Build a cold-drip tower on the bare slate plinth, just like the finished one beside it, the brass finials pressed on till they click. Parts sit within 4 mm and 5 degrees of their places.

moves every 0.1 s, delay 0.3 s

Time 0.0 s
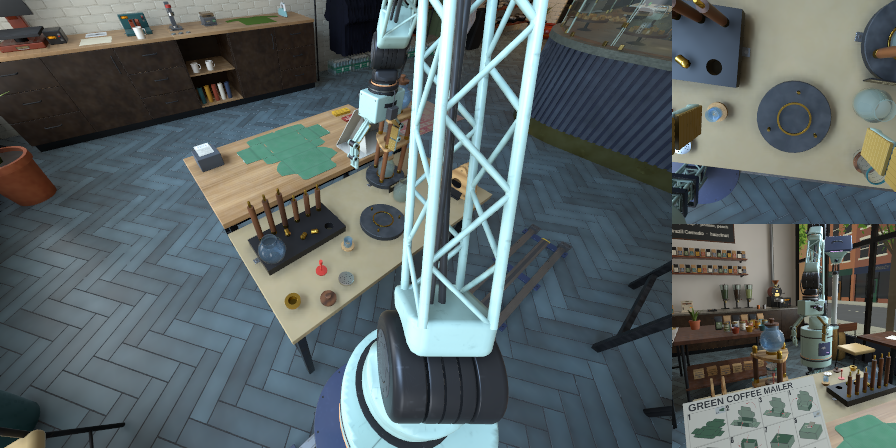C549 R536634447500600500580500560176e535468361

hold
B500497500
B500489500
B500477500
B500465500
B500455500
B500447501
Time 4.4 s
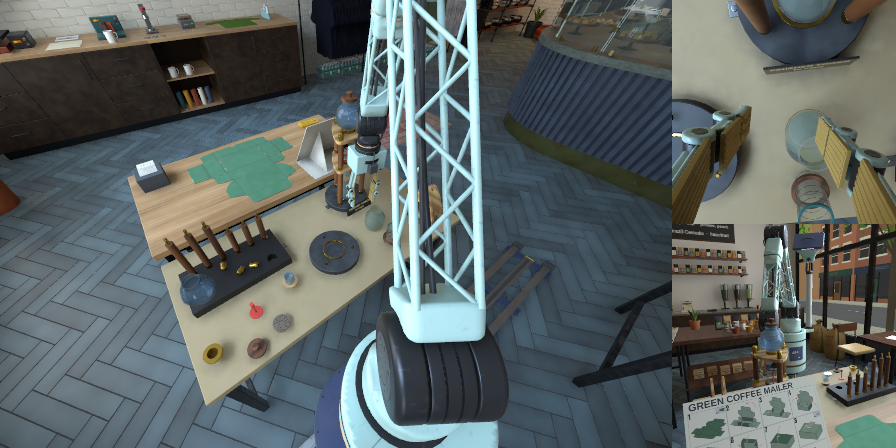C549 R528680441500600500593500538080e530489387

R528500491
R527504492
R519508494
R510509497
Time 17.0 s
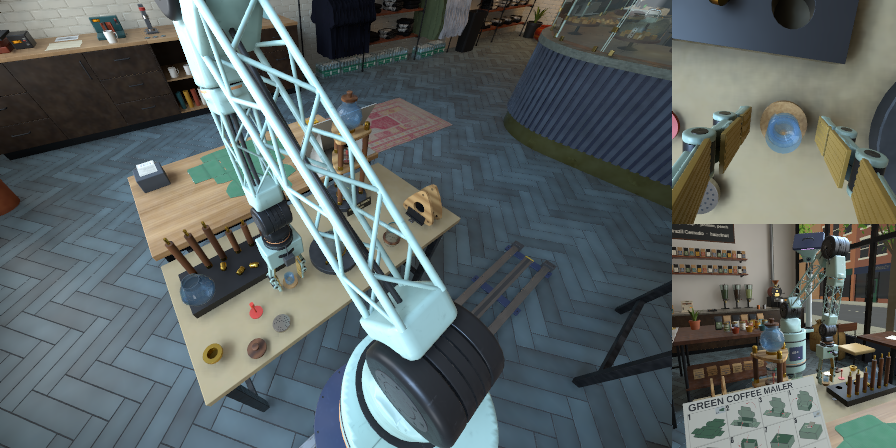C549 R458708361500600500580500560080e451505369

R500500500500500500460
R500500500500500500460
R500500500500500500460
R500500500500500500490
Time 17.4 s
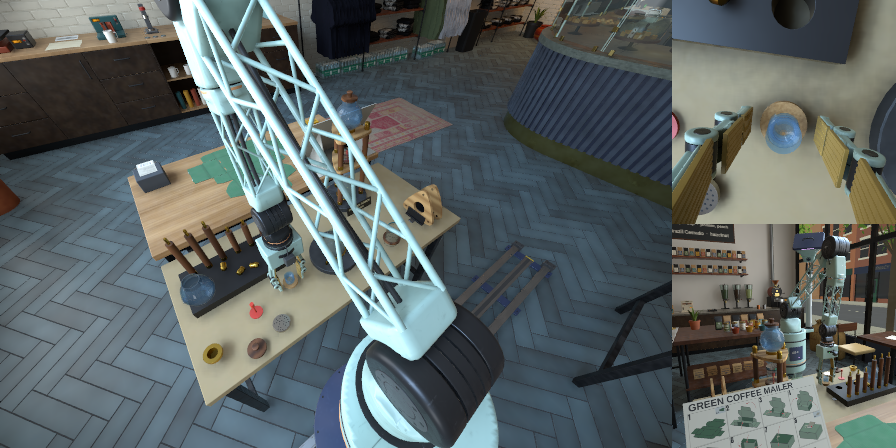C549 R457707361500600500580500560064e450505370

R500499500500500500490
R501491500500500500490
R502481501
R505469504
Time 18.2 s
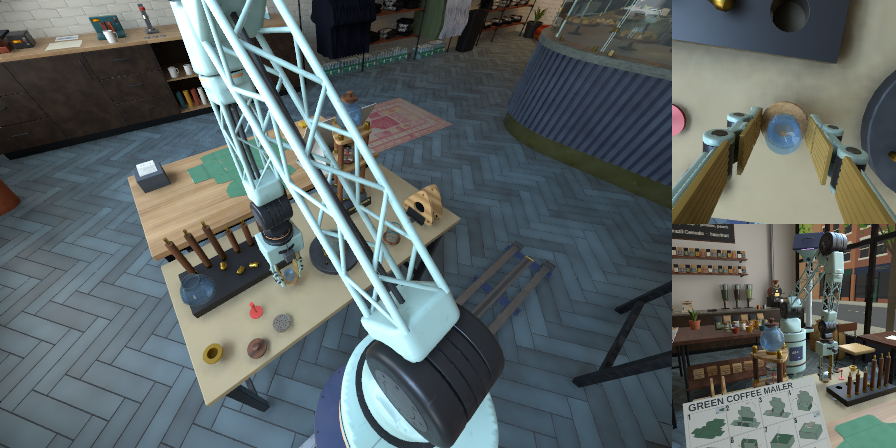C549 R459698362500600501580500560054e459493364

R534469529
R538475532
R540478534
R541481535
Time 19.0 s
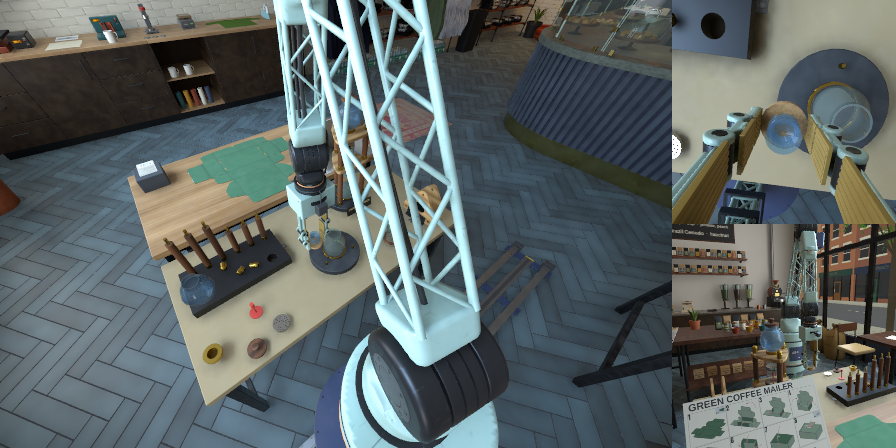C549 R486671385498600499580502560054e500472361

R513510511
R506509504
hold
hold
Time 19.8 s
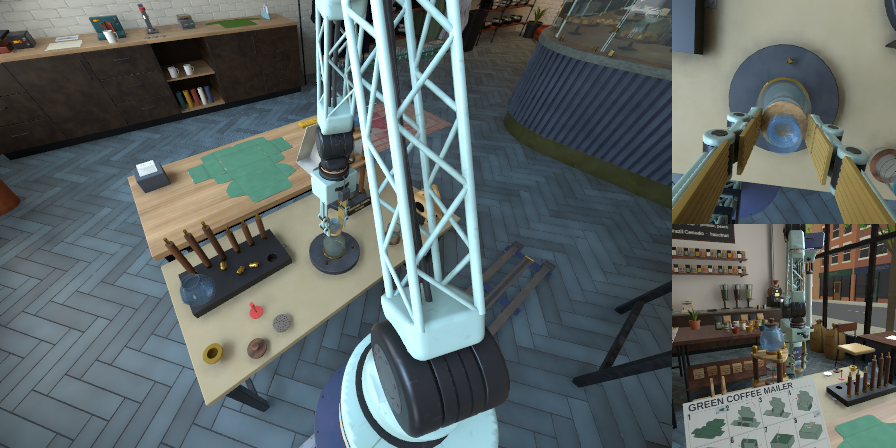C549 R499672396500600500580500560054e507474366

R500503500
R501504500
R500505500
R500505500
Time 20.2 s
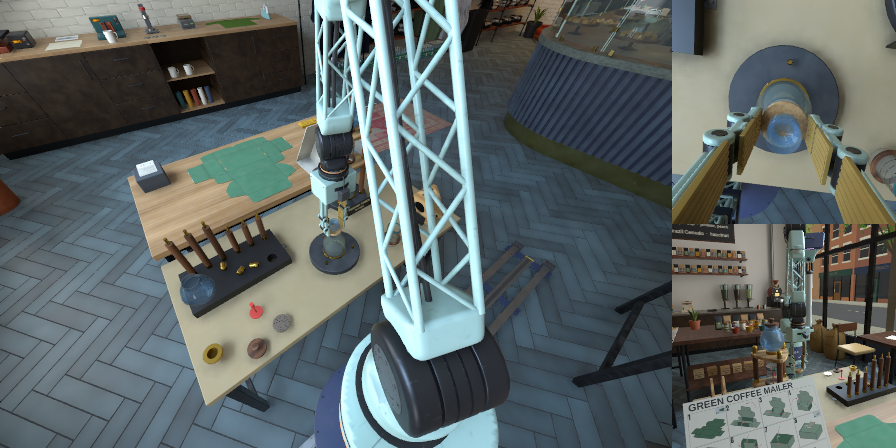C549 R499673396500600500580500560054e507474367

R500505500
R500505500
R500505500
R500504500
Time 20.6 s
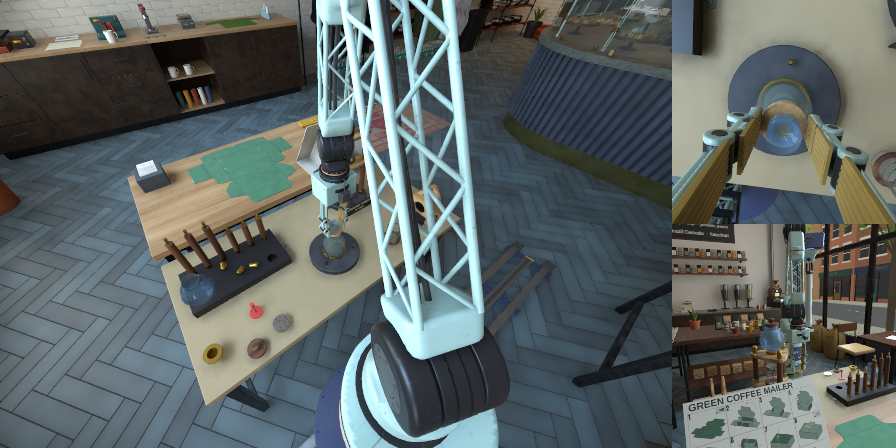C549 R499675396499600500580501560054e507476369

R500504500
R500505500
hold
R500500500
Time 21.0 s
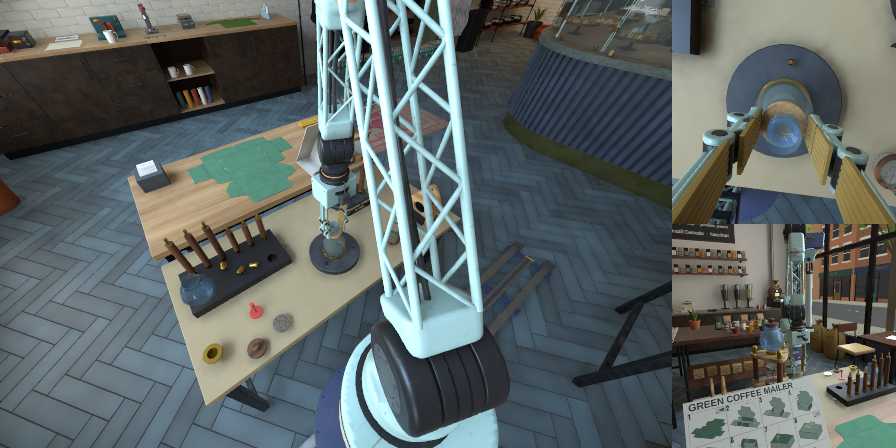C549 R499677396499600500580501560054e507478371

hold
hold
hold
hold
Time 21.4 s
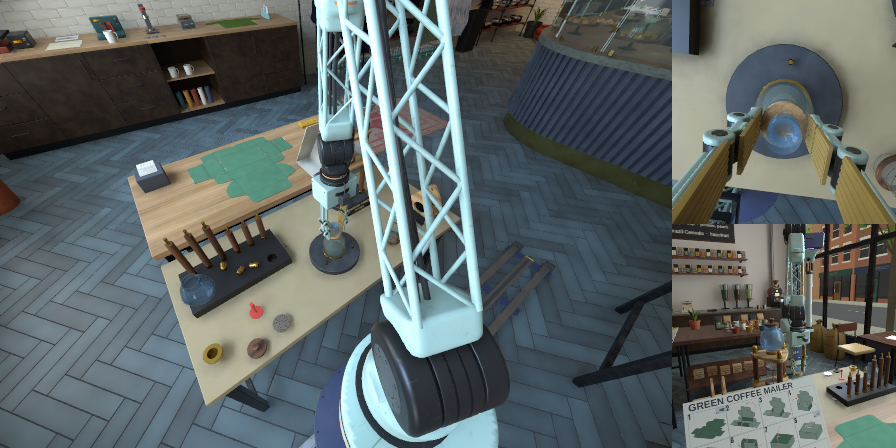C549 R499677396499600500580501560054e506478371

hold
R500500500500500500518
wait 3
R500499500
R500492500
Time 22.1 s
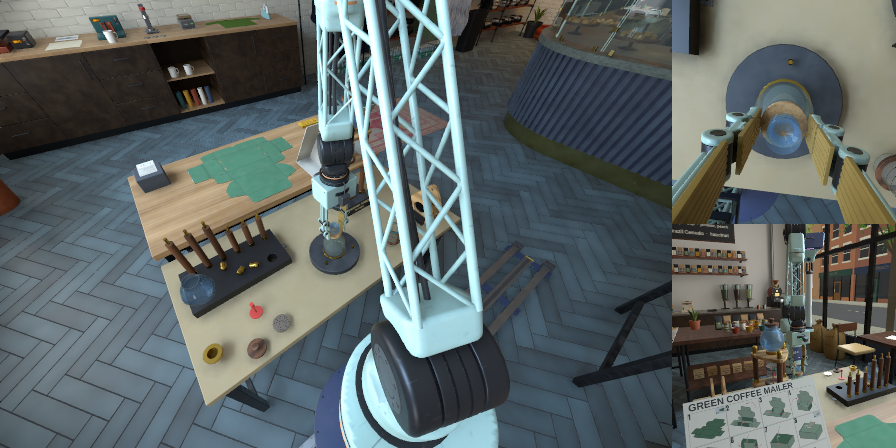C549 R499677396499600500580501560069e506478371

R500484500
R500476500
R499473500
R497476500
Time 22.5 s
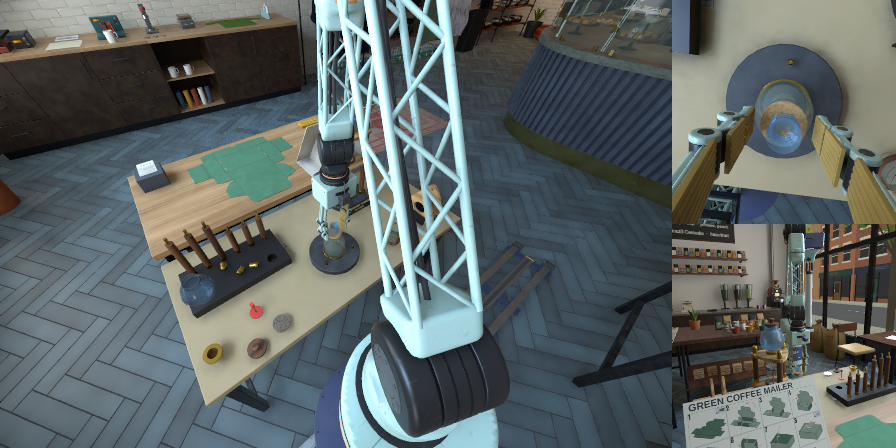C549 R499675396499600500580501560072e507475368

R493482499
R481486498
R469487496499500500492
R458487495
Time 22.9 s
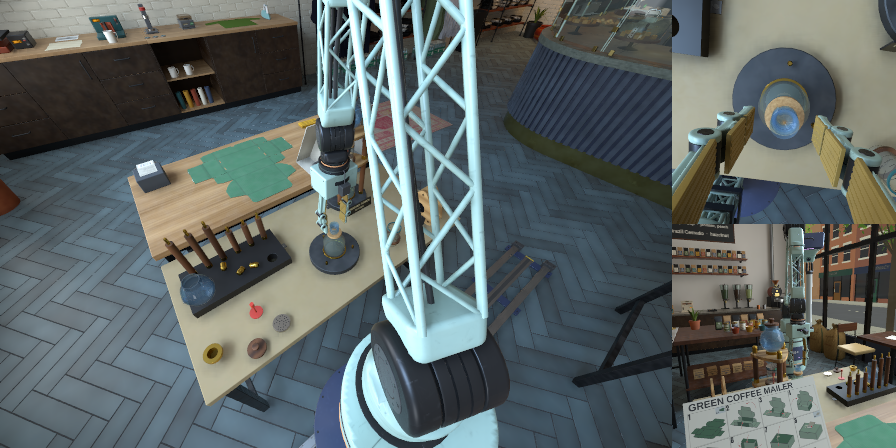C549 R498665396499600501580500560072e509468359

R452487495500500500487
R448487493
R447488493499499501494
R447489494499494502500
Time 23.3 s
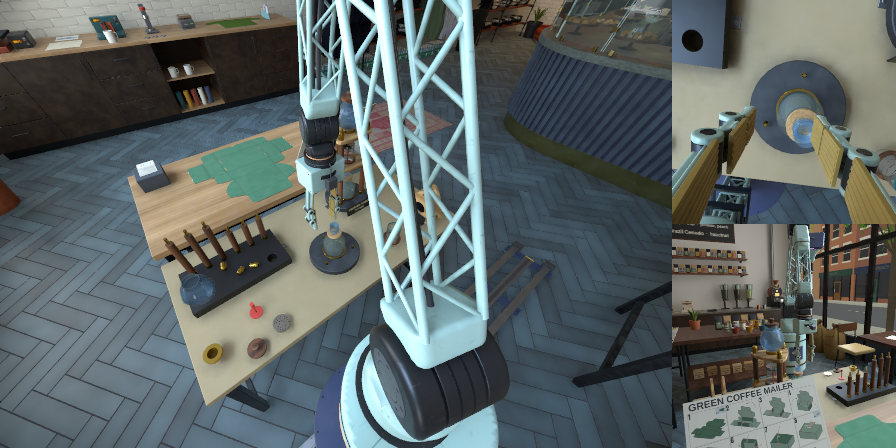C549 R484659395500600500580500560061e499466351

R447489494499489502495
R449490493499485502500
R450491494499483502496
R453491495499481502500
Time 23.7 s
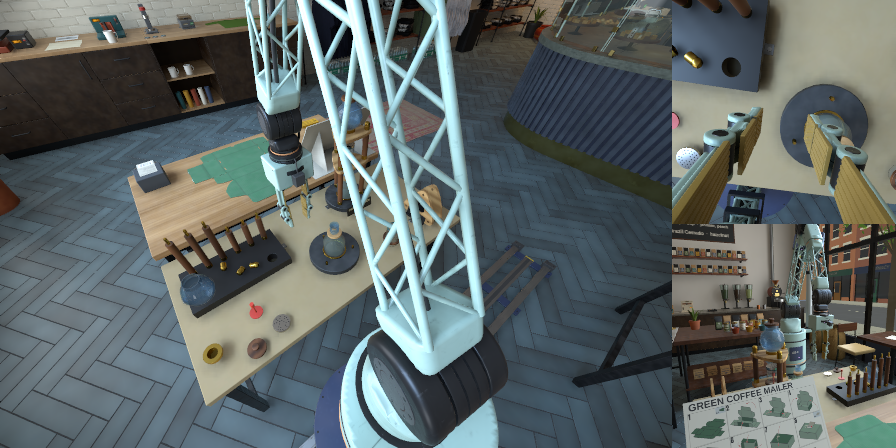C549 R462654392501600500576499564050e488465344

R457491494499481502500
R460492494499481502500
R460493495500481502500
R461493496500481502500
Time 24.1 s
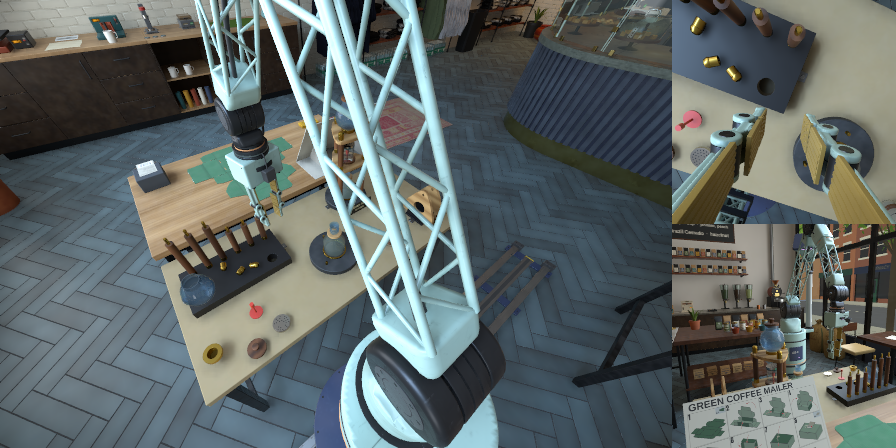C549 R442650390502600500558499582044e478466339

R462493495499482502500
R461493496499482502500
R459493496500482502500
R457492495500481501500
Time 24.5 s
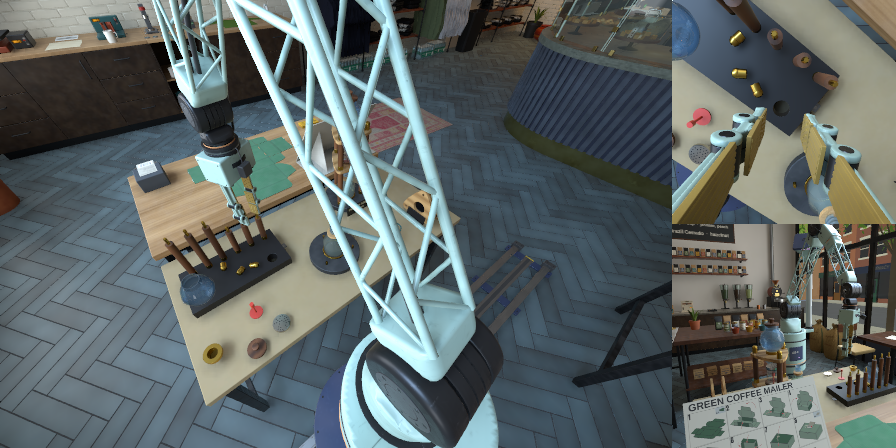C549 R425646387501600500533499594044e471467336

R456493494500482501500
R455495495500484501500
R457496495500486502500
R467500496499490502500
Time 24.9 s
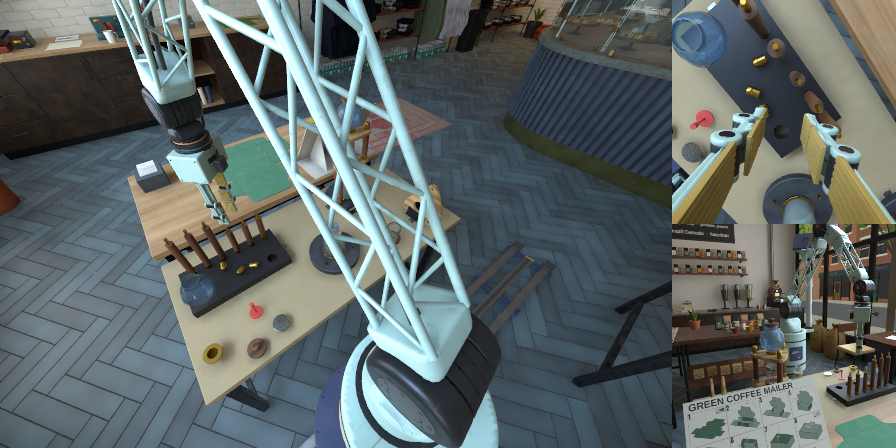C549 R408643385501600500507500600044e463470333

R478504497499494502500
R489503499500498502500
hold
hold
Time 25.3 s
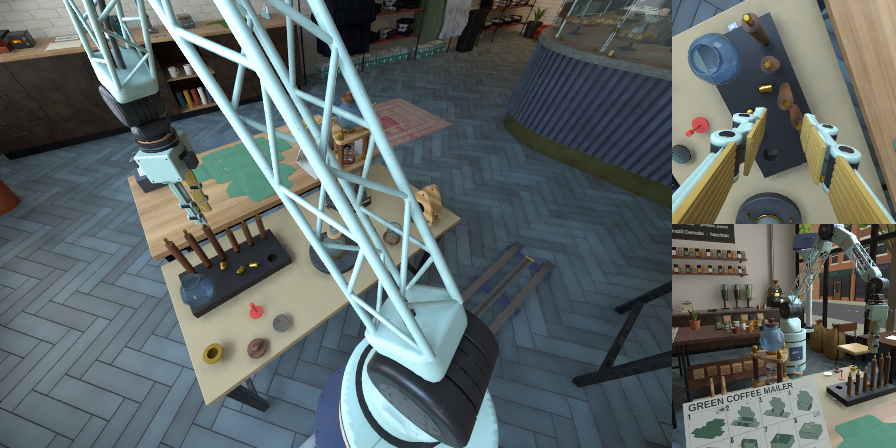C549 R392642383502600500489500599044e455474332

hold
R501507501
R500515501
R500525501
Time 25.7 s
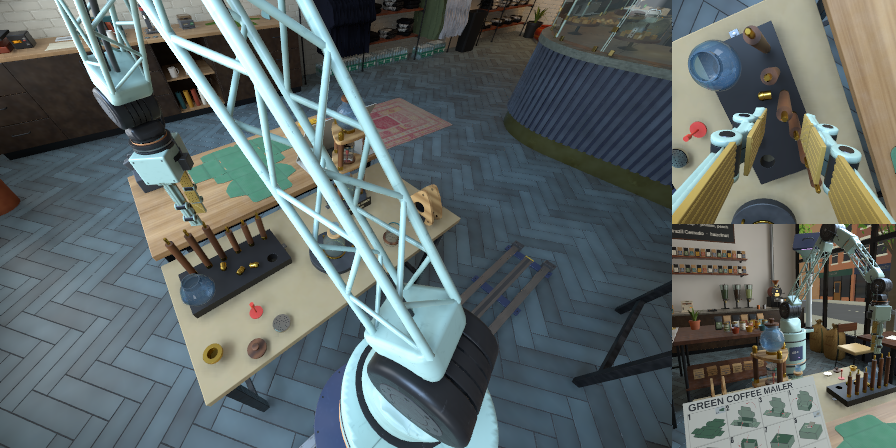C549 R390643383500600500488500599044e455474332

R500530500
R500531500
R500530500
R500524500
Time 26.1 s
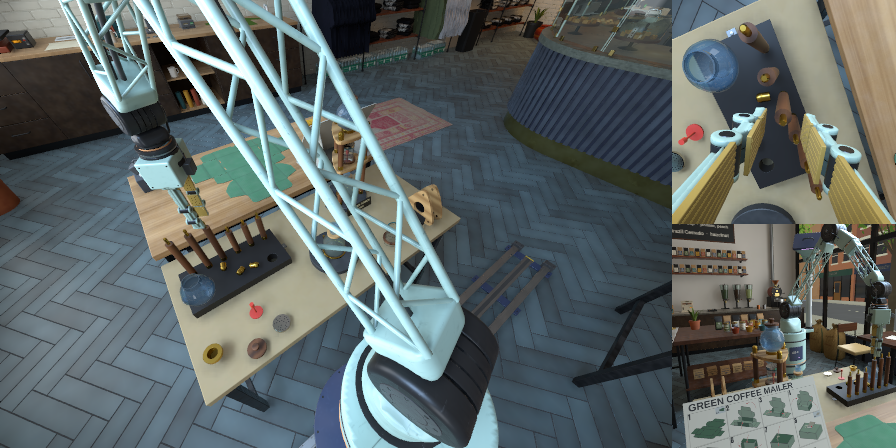C549 R390648384500600500488500599044e452477334

R500517500
R500508500
hold
hold
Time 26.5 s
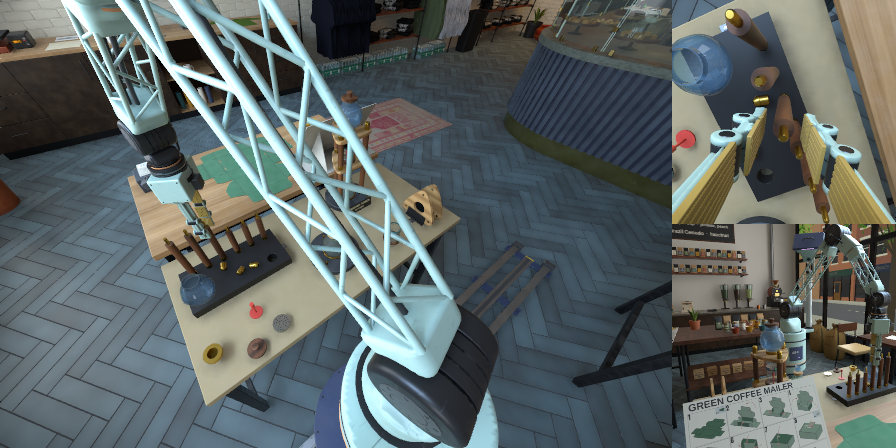C549 R390662384500600500488500599044e446484339

R500500500500500500460
R500500500500500500460
R500500500500500500460
R500500500500500500470
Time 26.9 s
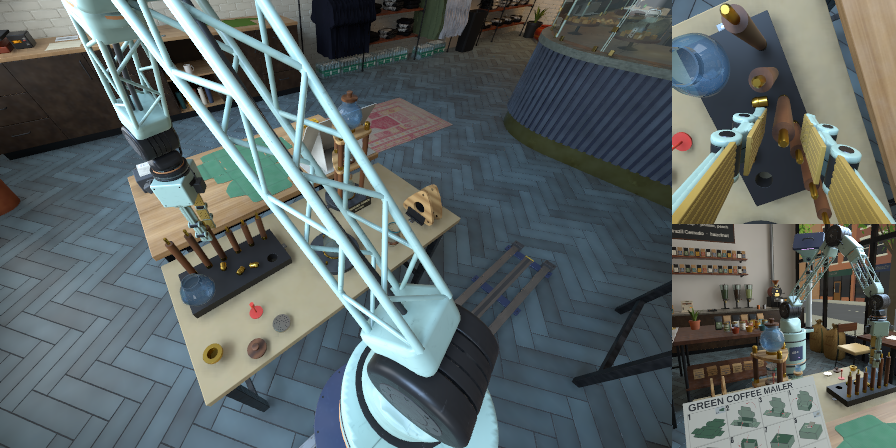C549 R390663384500600500488500599044e446484339

hold
hold
R500499500
R500492500
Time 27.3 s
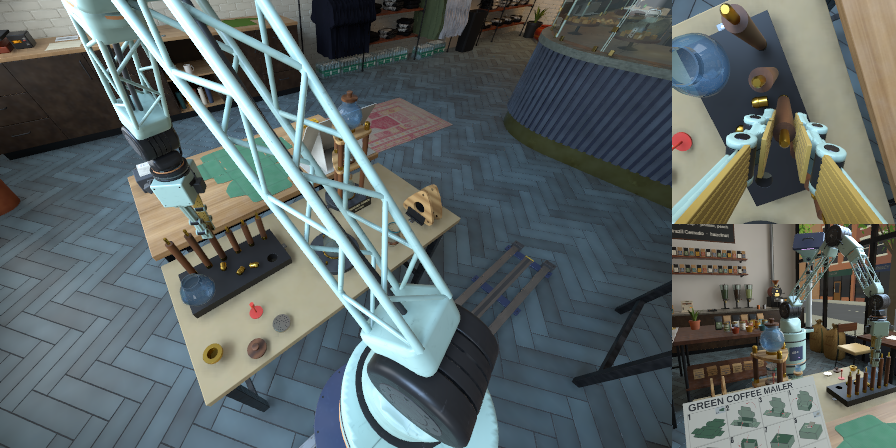C549 R390663384500600500488500599023e446484339

R500485500
R500480500
R502481500
R511485498
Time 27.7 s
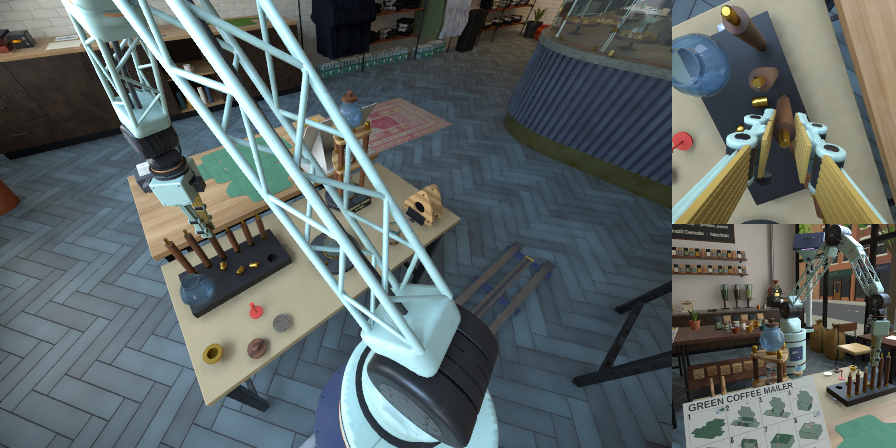C549 R390660384500600500488500599023e447483338

R522490496
R536494493
R546496492
R552498491
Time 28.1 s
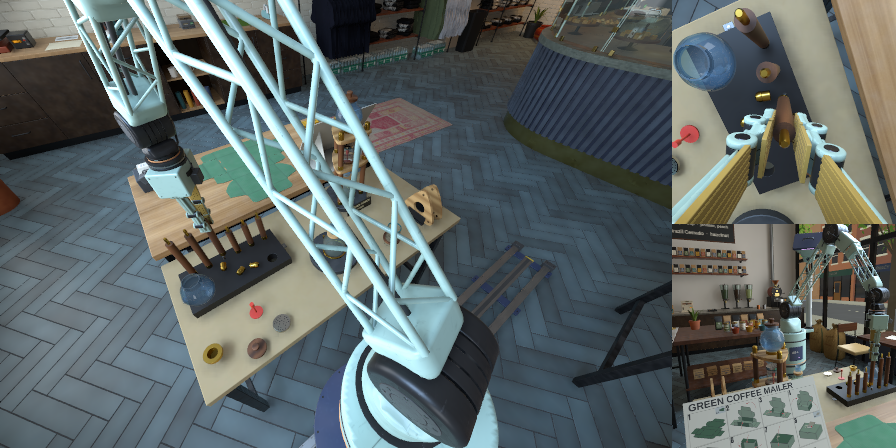C549 R395654383500600500488500599023e453477335

R553499491
R554501492
R554501494
R554502499
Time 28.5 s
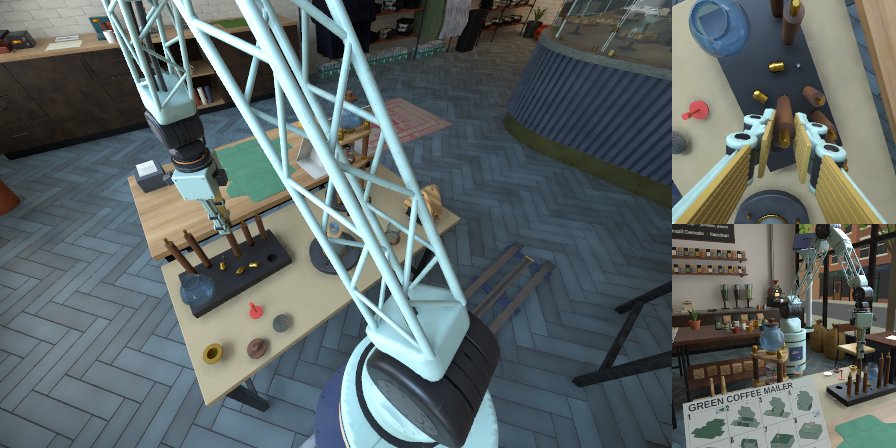C549 R415653379498600501488499599023e465470334

R553502505
R553502511
R551502516
R550501522
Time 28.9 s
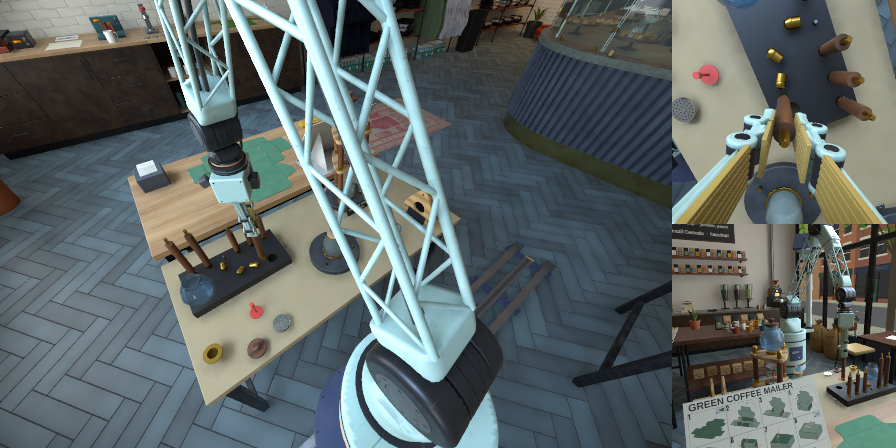C549 R438653378498600500488499599023e476465336

R548502526
R545502531
R542502535
R540502537
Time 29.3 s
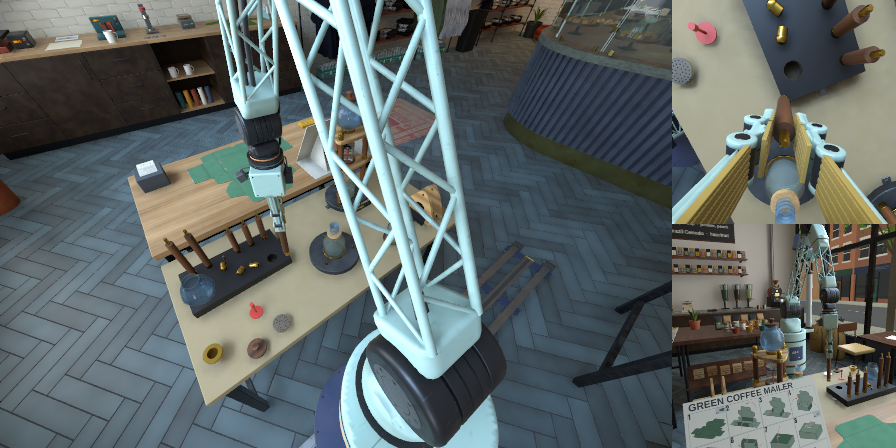C549 R459654387498600499488500599023e488464343

R540504537
R537505535
R533506531
R524508523
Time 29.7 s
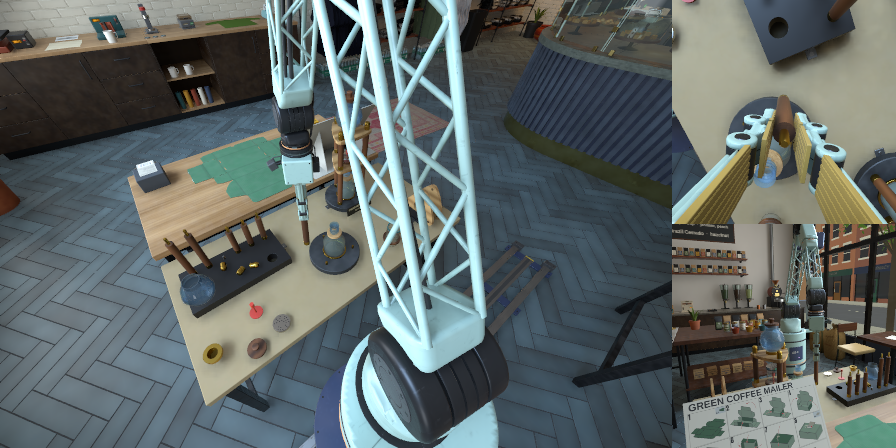C549 R476655401498600499488501599023e499466352

R515509515
R506506507
R502502503
R500499501
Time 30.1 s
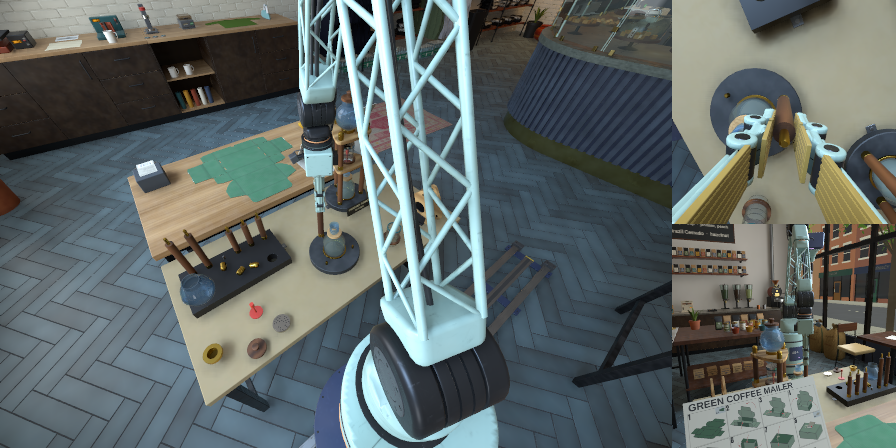C549 R487659411499600499488501599023e505469359

hold
hold
hold
hold
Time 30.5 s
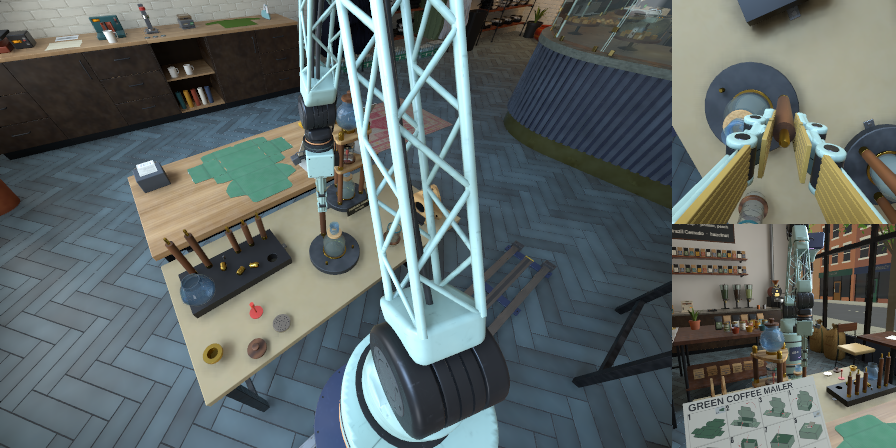C549 R488659411500600500488500599023e505470360

R500501500
R501503500
R501504500
R500505500
R500505500
R500505500
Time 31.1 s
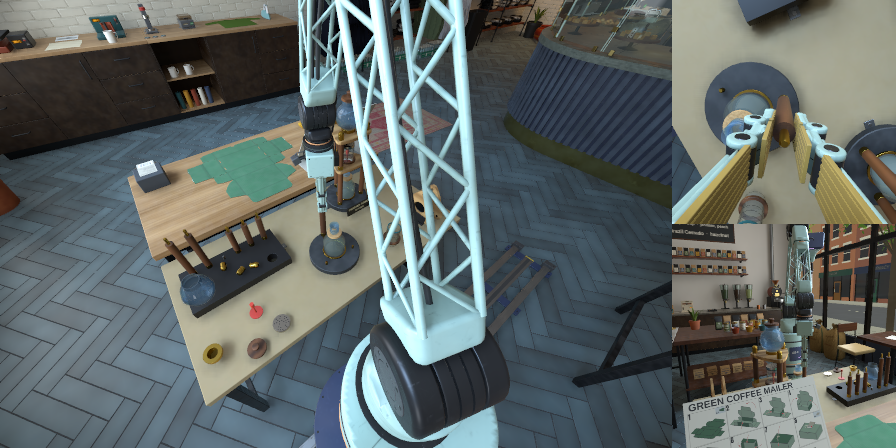C549 R488660411500600500488500599023e505470361

R500504500
R500505500
R500505500
R500505500
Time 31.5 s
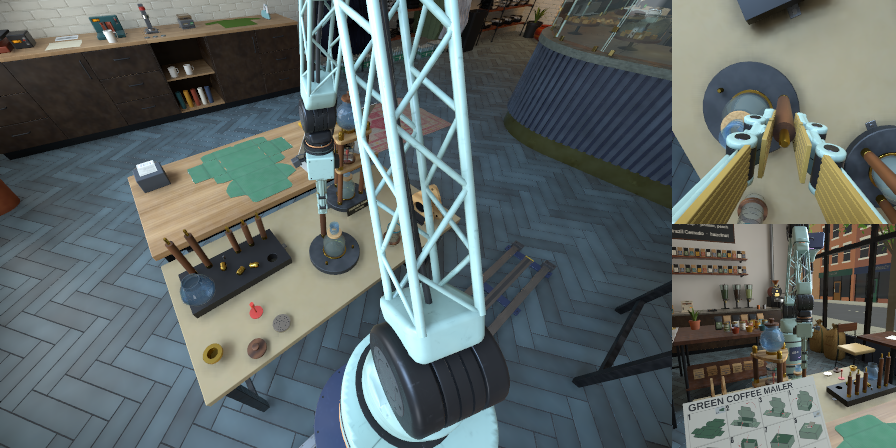C549 R488662412500600500488500599023e504472362

R500504500
R500504500
R500504500
R500504500
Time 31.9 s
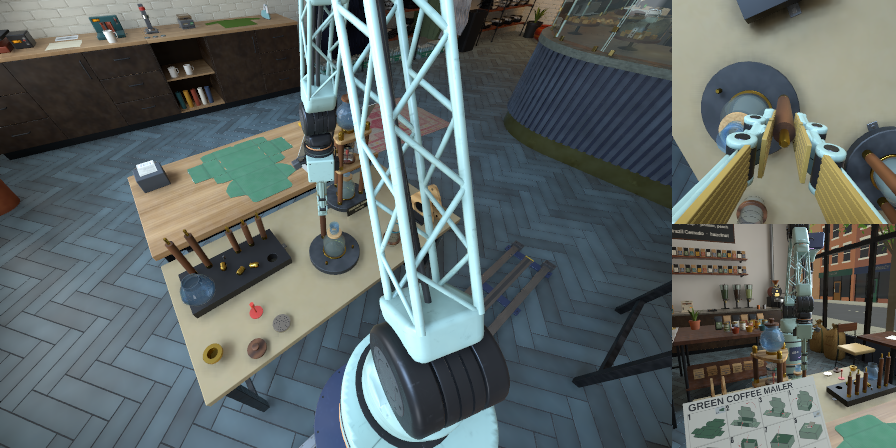C549 R488664412500600500488500599023e503473364

R500500500
hold
hold
hold
hold
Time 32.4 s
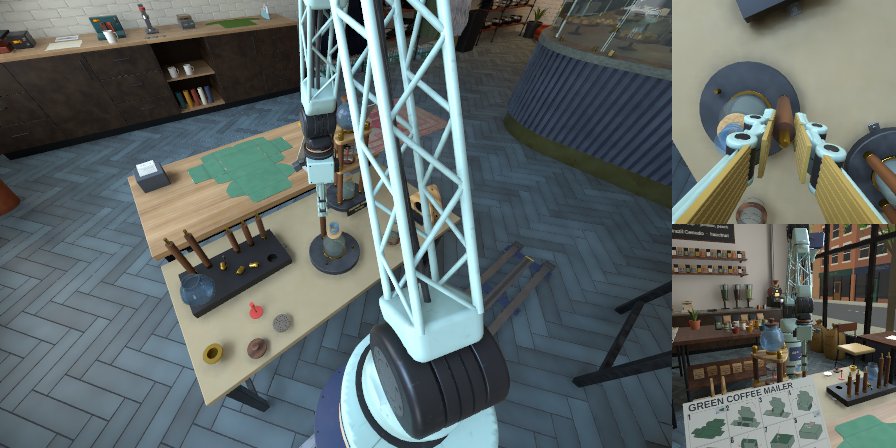C549 R488665412500600500488500599023e503474365

hold
R500500500500500500515
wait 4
R500494500
R500486500
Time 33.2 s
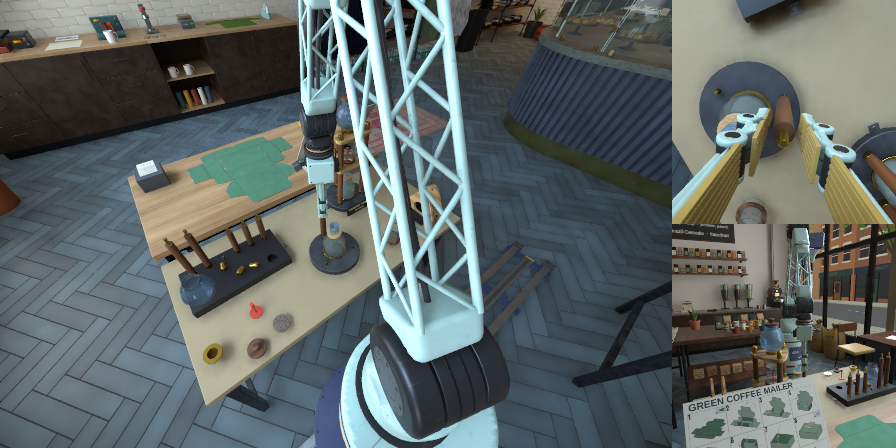C549 R488665412500600500488500599038e503474365

R500476499
R500470500
R500468500
R499470500
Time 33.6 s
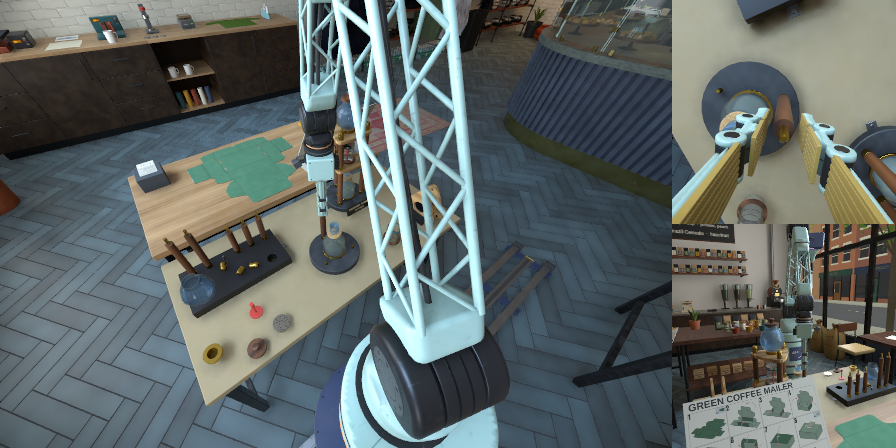C549 R488660411500600500488500599038e505470360

R490474497500499500500
R478479493
R464484488499498500500
R454489485499497500503
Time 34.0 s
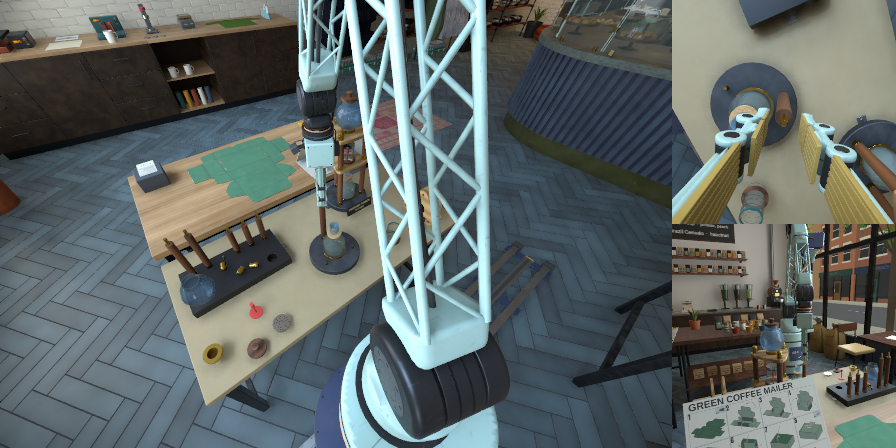C549 R486647411499600501487499599038e507463350

R449492483499497500500
R447495482500497500504
R446498483499496501500
R446499481499495502500
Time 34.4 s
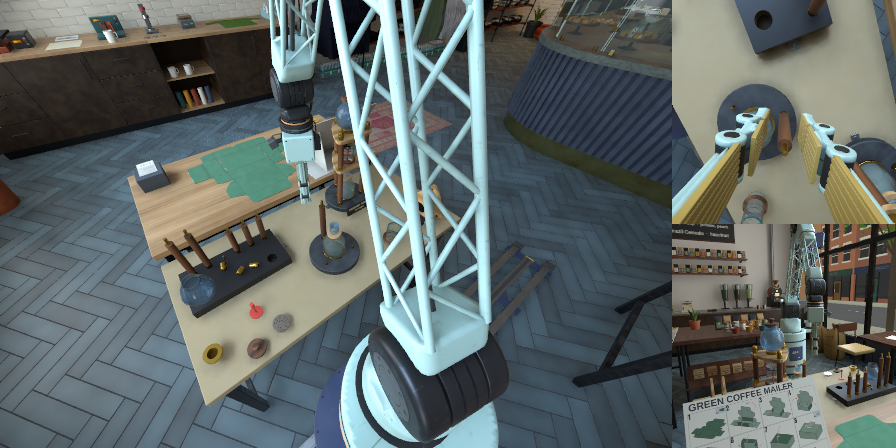C549 R469641405501600501484499599041e498461343

R447499482499495502500
R447499482499496502500
R446499482499496502503
R446500482499496502500
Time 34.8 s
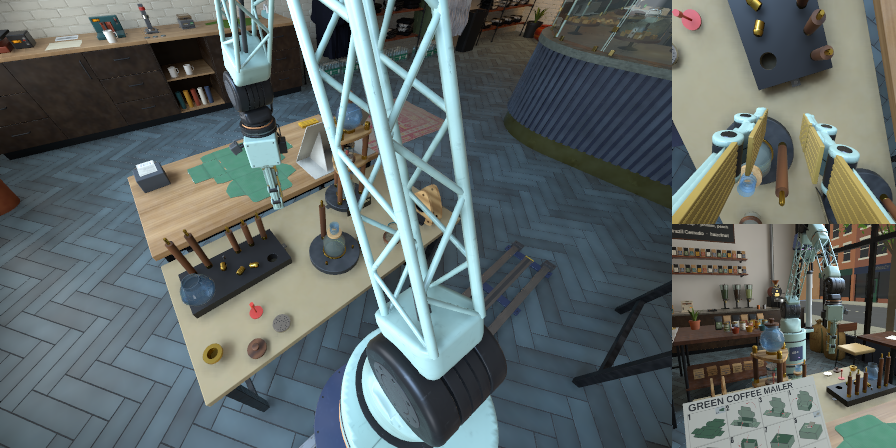C549 R446640398502600501478499598042e486462338

R446500481499495502500
R446500482499495502500
R447500482499496502500
R447500482499496502500
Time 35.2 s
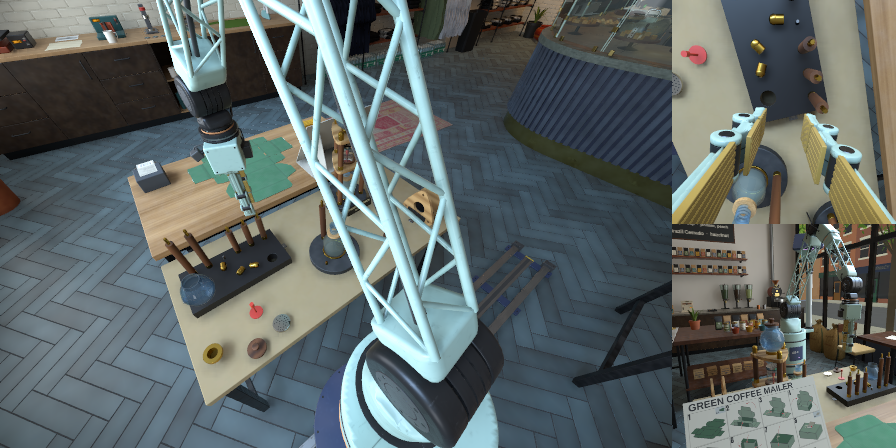C549 R424640390502600501472500596045e474465333

R446501482499496502500
R446501482499496502500
R448503483499497503500
R452504484499498503500
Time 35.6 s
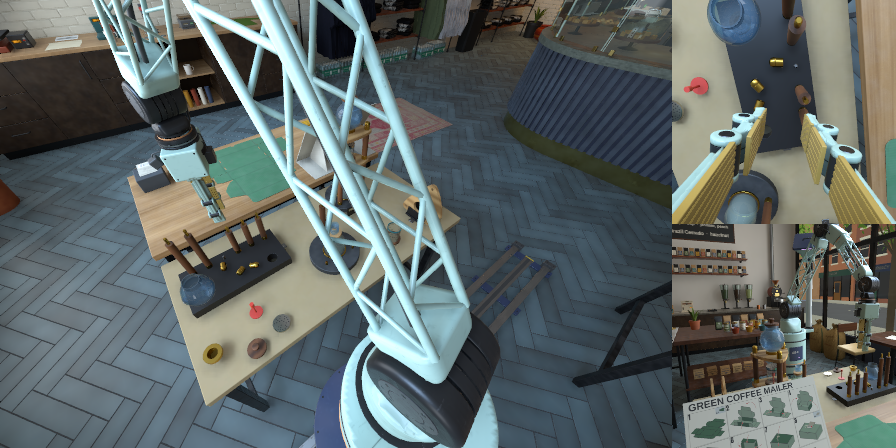C549 R402640382502600501466500594045e462469330

R463506487499498502500
R474508492
R487507496
R495504499
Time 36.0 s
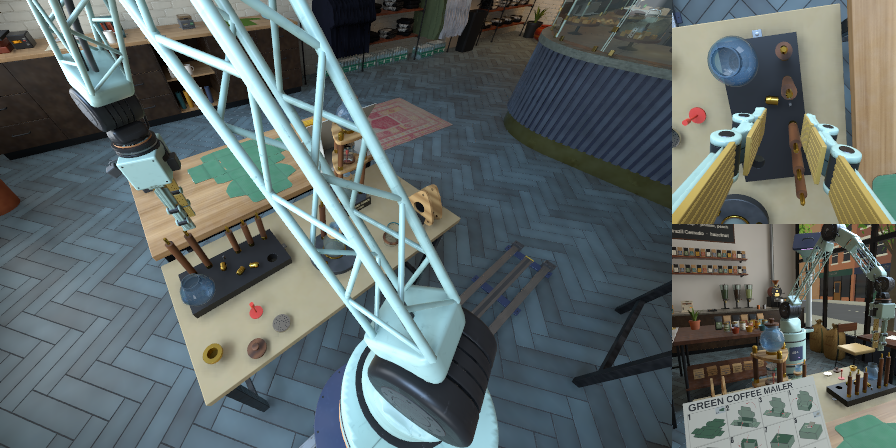C549 R382641376502600500463500593045e451474327

R499501500500500502500
hold
hold
R500504501
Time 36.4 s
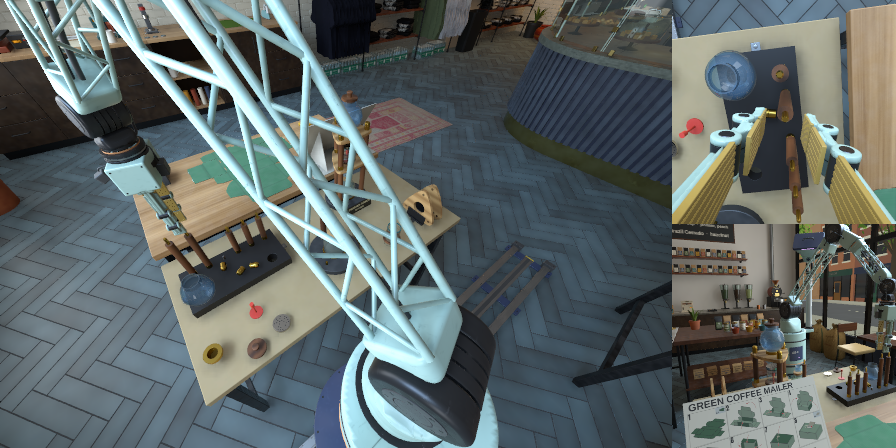C549 R378643374501600500462500593045e448476327

R500511502
R499520502
R499527501
R500531500
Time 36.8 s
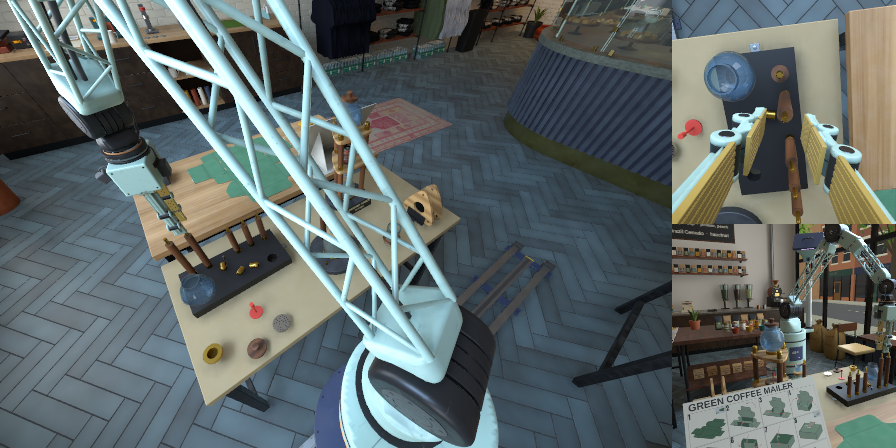C549 R378645375500600500462500593045e448477328

R500532500
R501527500
R500520500
R501511500
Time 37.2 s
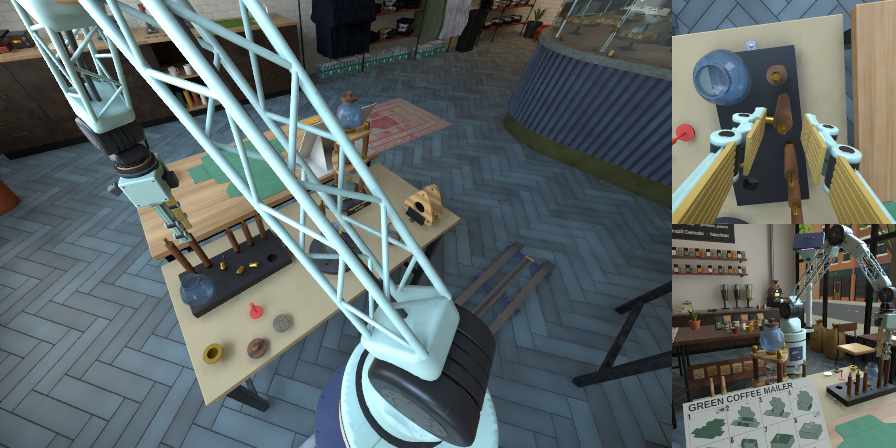C549 R378657375501600500462501593045e442483332

hold
R500500500
R499499500500500500460
R499500500500500500460
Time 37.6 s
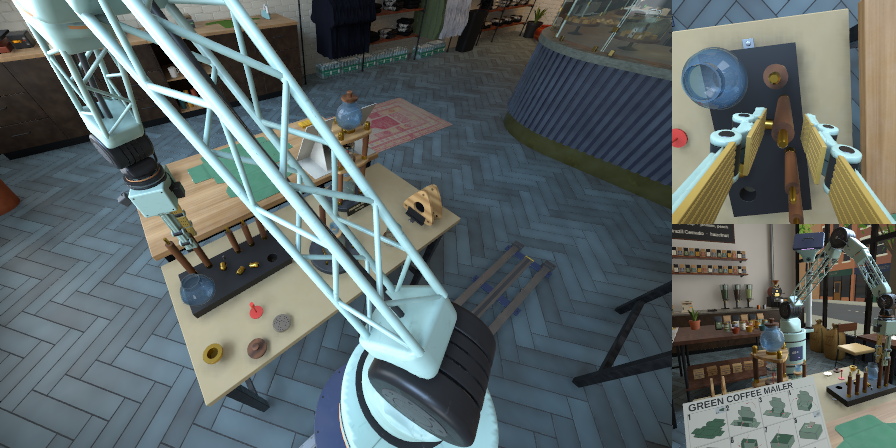C549 R379663375500600500462500593045e439486333

R500500500500500500460
R501500500500500500468
R500500500
R500495500
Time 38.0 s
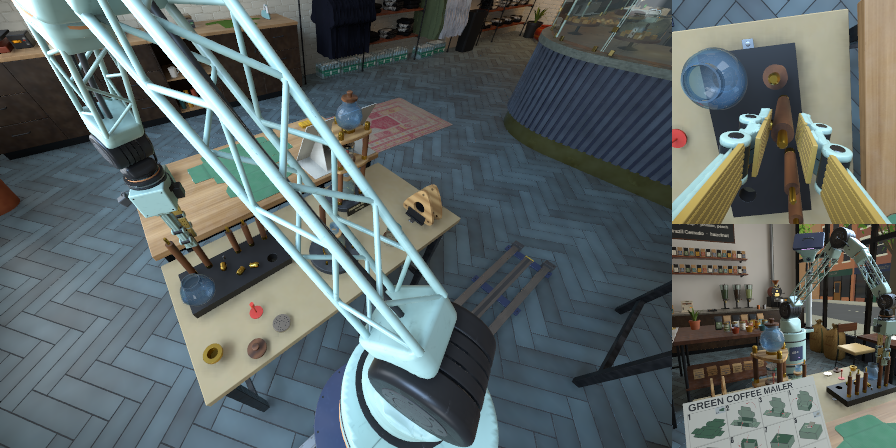C549 R378663375500600500462500593023e439486333

R500487500
R500481500
R501480500
R507481501500500500500
